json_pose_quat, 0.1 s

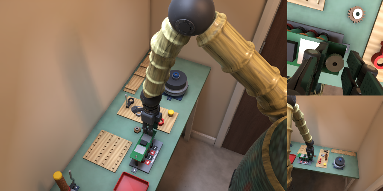R 585 -193 112, 0 1 -100, -2 -100 -1, 33. Base. Camera 280 463 1195, 30 -58 -76, -89 -45 0
{"arm": {"position": [0.585, -0.193, 0.112], "rotation": [0.004, -1.000, 0.008, 0.002], "gripper": 0.033}, "base": [0.000, 0.000, 0.000]}

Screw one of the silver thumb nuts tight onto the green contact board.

{"arm": {"rotation": [0.004, -1.000, -0.020, 0.002]}}
